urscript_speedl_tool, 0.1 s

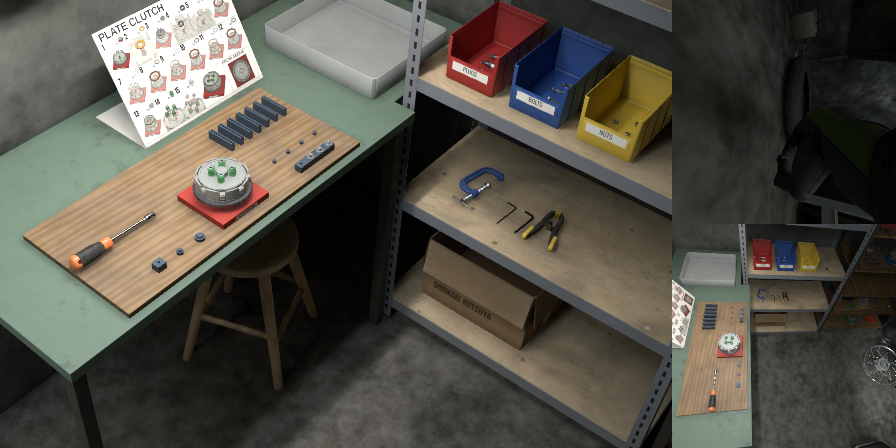R -322 2223 -252, -55 67 -50, 67 0 -74, 0, tips 18 35 106, 19 56 108, 7 45 62, -10 43 56. Base. Camera 2317, 3 69 73, 100 -4 0

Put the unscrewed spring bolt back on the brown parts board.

speedl(in_tool([-0.083, 0.002, -0.065, 0.00, 0.00, 0.00]), a=5)
rq_move(254)
set_thumb([0.000, 0.000, 0.000])
set_index([0.000, 0.000, 0.000])
set_middle([0.000, 0.000, 0.000])
set_ring([0.000, 0.000, 0.000])
set_base([0.000, 0.000, 0.00])
